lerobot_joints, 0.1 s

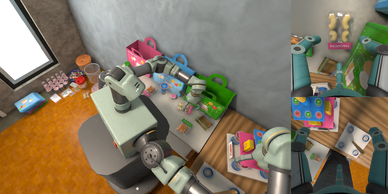R joints 130 80 -93 117 -146 149 -41, 369 -472 376, 24 -18 -95, -95 -26 -19, 142, tips 0 -82 147, 71 41 147, -71 41 147. L joints 78 8 -91 80 -134 103 102, 511 -17 63, 0 1 -100, 48 88 0, 99, tips 0 58 147, 50 -29 147, -50 -29 147. Torso joints 321. Base. Camera -82 -332 1033, 31 47 -82, 83 -56 0
{"right_j1.pos": 129.5, "right_j2.pos": 80.1, "right_j3.pos": -93.2, "right_j4.pos": 117.3, "right_j5.pos": -146.1, "right_j6.pos": 149.3, "right_j7.pos": -40.6, "right_grip.pos": 100, "right_thumb_x.pos": 0.0, "right_thumb_y.pos": -81.8, "right_thumb_z.pos": 146.7, "right_index_x.pos": 70.7, "right_index_y.pos": 40.8, "right_index_z.pos": 146.7, "right_middle_x.pos": -70.7, "right_middle_y.pos": 40.8, "right_middle_z.pos": 146.7, "left_j1.pos": 78.2, "left_j2.pos": 8.1, "left_j3.pos": -91.0, "left_j4.pos": 80.2, "left_j5.pos": -133.5, "left_j6.pos": 103.4, "left_j7.pos": 101.9, "left_grip.pos": 70, "left_thumb_x.pos": 0.0, "left_thumb_y.pos": 58.0, "left_thumb_z.pos": 146.7, "left_index_x.pos": 49.5, "left_index_y.pos": -28.6, "left_index_z.pos": 147.0, "left_middle_x.pos": -49.7, "left_middle_y.pos": -28.7, "left_middle_z.pos": 146.6, "t1.pos": 320.6, "forward.pos": 0.0, "left.pos": 0.0, "turn_left.pos": 0.0}

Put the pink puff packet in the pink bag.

{"right_j1.pos": 129.5, "right_j2.pos": 80.1, "right_j3.pos": -93.2, "right_j4.pos": 117.4, "right_j5.pos": -146.1, "right_j6.pos": 149.3, "right_j7.pos": -40.7, "right_grip.pos": 100, "right_thumb_x.pos": 0.0, "right_thumb_y.pos": -81.8, "right_thumb_z.pos": 146.7, "right_index_x.pos": 70.7, "right_index_y.pos": 40.8, "right_index_z.pos": 146.8, "right_middle_x.pos": -70.7, "right_middle_y.pos": 40.8, "right_middle_z.pos": 146.8, "left_j1.pos": 74.5, "left_j2.pos": 7.5, "left_j3.pos": -91.9, "left_j4.pos": 77.8, "left_j5.pos": -135.3, "left_j6.pos": 100.0, "left_j7.pos": 102.2, "left_grip.pos": 70, "left_thumb_x.pos": 0.0, "left_thumb_y.pos": 57.7, "left_thumb_z.pos": 146.7, "left_index_x.pos": 49.8, "left_index_y.pos": -28.9, "left_index_z.pos": 146.9, "left_middle_x.pos": -50.0, "left_middle_y.pos": -29.0, "left_middle_z.pos": 146.6, "t1.pos": 320.6, "forward.pos": -0.1, "left.pos": 0.0, "turn_left.pos": 0.0}
